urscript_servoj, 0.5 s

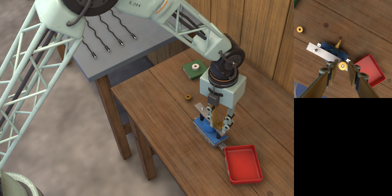R joints 8 40 103 0 37 152, 791 -103 122, 0 0 -100, 35 -94 0, 35. Torso joints 161. Camera 313 -652 1140, 24 60 -76, 86 -50 -12
servoj([0.1349, 0.6939, 1.8043, 0.0012, 0.6450, 2.6474])
rq_move(205)
set_torso([0.161])

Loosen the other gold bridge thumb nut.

servoj([0.1349, 0.6939, 1.8042, 0.0013, 0.6451, 2.6494])
rq_move(229)
